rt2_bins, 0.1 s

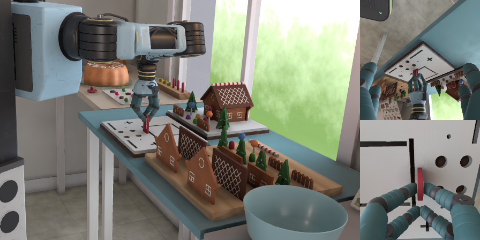R 486 -77 895, -2 1 -100, -86 51 2, 2, tips 19 -9 131, 19 9 131, -19 6 130, -19 -6 130. L 414 220 1057, 15 -51 -85, 97 25 2, 112, tips 19 66 131, 19 -66 131, -19 -66 131, -19 66 131. Base. Camera -769 -978 1352, 82 49 -29, 53 -85 6

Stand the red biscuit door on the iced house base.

0 128 128 128 128 128 128 255 128 128 128 128 128 128 128 128 128 128 128 128 128 128 128 128 128 128 0 128 128 128 128 128 128 128 128 128 128 128 128 128 128 128
